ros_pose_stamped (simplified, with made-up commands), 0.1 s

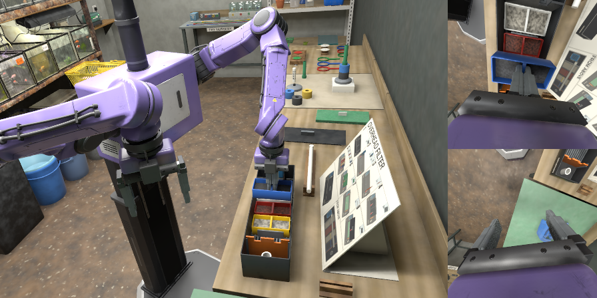R 400 -311 379, 0 0 -100, 64 76 0, 94. L 448 67 164, -1 1 -100, 93 36 0, 5. Base. Camera 813 -616 791, -52 67 -53, 82 56 -10
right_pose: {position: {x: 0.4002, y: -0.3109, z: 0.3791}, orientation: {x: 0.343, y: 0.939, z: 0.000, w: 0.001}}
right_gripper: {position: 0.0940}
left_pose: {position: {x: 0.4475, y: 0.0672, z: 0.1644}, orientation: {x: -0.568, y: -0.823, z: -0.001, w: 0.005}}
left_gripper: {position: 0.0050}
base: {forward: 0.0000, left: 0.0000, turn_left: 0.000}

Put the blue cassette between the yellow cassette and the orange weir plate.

right_pose: {position: {x: 0.4001, y: -0.3109, z: 0.3792}, orientation: {x: 0.343, y: 0.939, z: 0.001, w: 0.000}}
left_pose: {position: {x: 0.4711, y: 0.0030, z: 0.1523}, orientation: {x: -0.561, y: -0.828, z: -0.001, w: -0.001}}
left_gripper: {position: 0.0002}
base: {forward: 0.0000, left: 0.0000, turn_left: 0.001}
